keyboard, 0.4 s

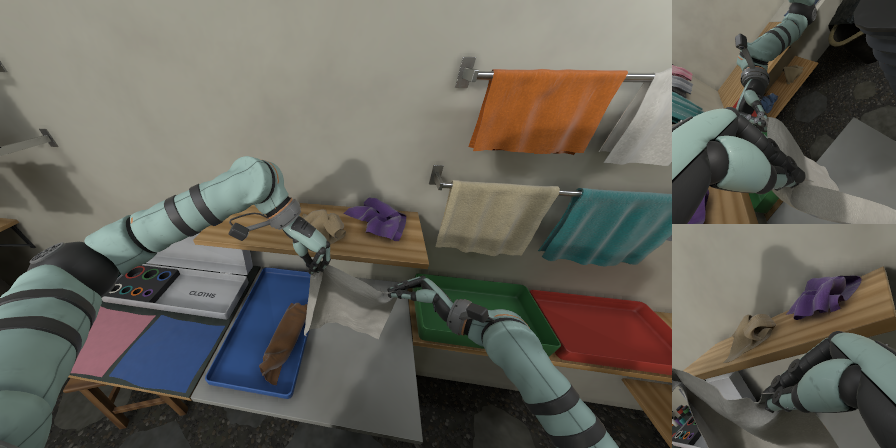R 120 420 326, -97 22 9, 9 0 100, 0, tips 12 38 105, 18 41 105, 3 41 105. L -47 363 341, 0 100 0, -96 0 27, 0, tips 9 -40 104, 17 -36 103, 5 -45 108. Base. Head 9 36. Camera 769, 0 59 81, 100 0 0

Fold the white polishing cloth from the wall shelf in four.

R> d8 r6 s2 k1 e1 l13 L> d1 f12 w3 q2
